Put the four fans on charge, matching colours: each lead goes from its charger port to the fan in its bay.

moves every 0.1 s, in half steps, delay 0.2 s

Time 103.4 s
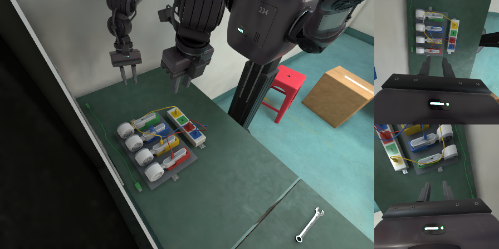C552 R450634407506596472406496466030e477560494 L503585348487598517579500562029e585522365

R503500503500506500500
hold
hold
R502498501
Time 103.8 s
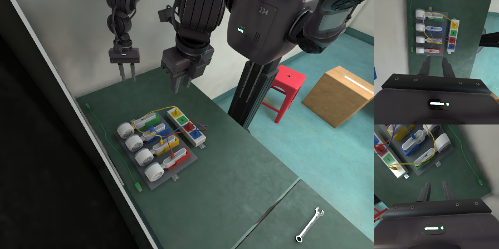C552 R449633410504597474401500487030e477560495 L503585348487598517579500562029e585522365

hold
B502503500
B507512500
B514525500
B521537500
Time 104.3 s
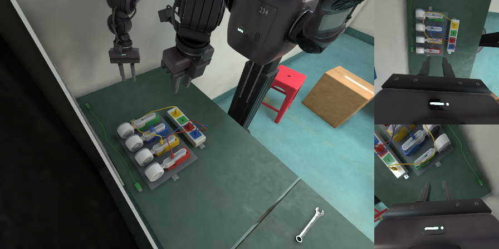C552 R449633409504597474401500486030e477560495 L503585348487598517579500562029e585522365

B526546500
B529550500
B528550500
B526546500
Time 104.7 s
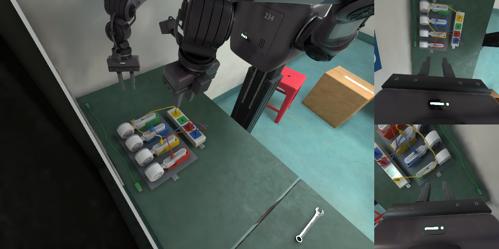C552 R451634393504597474401500486030e480560477 L505585331487598517579500562029e587522348

B521538499
B515526499
B508514500
hold
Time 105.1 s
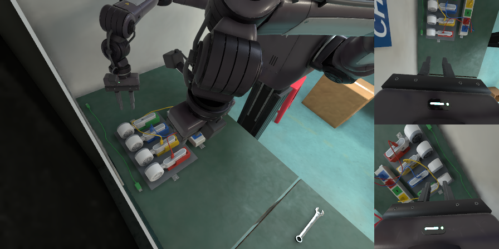C552 R455634368503597475401500486030e483560455 L509585306487597518579500561029e591522325

hold
hold
hold
hold
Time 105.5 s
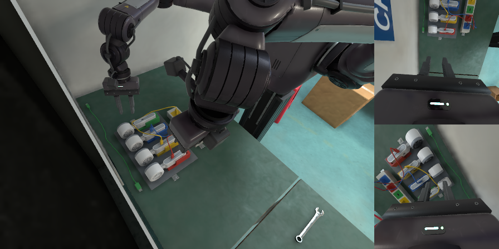C552 R455633365503597474401500487030e483560451 L509585304487598517579500561029e592522321

hold
hold
hold
hold
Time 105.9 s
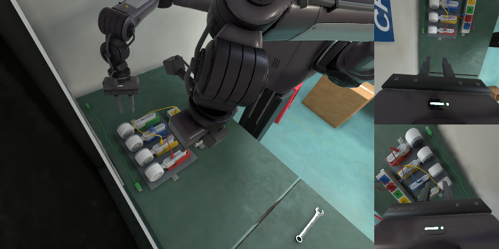C552 R455634365504597474401500486030e483560451 L509585303487598518579500561029e591522321

hold
R490502513503512503500
R472508525507528505500e501496498
R447514547509552510500e501490507
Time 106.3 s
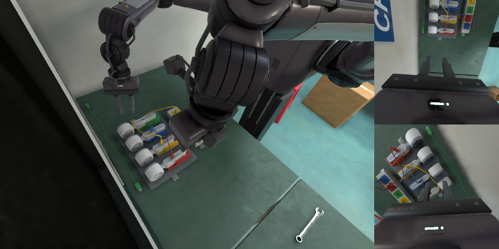C552 R455633365503597474401500486030e483560451 L509585304487598517579500561029e591522321

R425516567510574517500e500500515
R413518580508584521500e499508513
R409520583503588523500e499514513
R407518582496590529500e498520514
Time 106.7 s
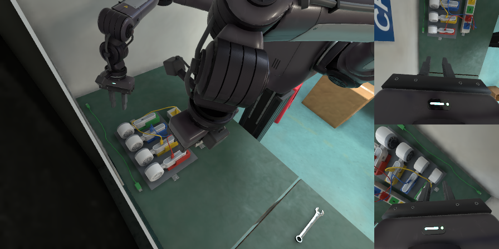C552 R443636375487598482403492524030e484559454 L509585303487598518579500561029e591522321

R409520583492588534500e498518510
R411520579486584537500
R413522573481582540500
R423534560474580543500
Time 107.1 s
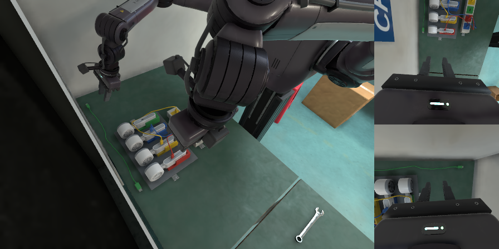C552 R422641393460592498443477579030e483562459 L509585304487598517579500561029e591522321

R432544546472574544500
R439552534473560541500
R443556525478546536500
R449558521486526522500e505562469
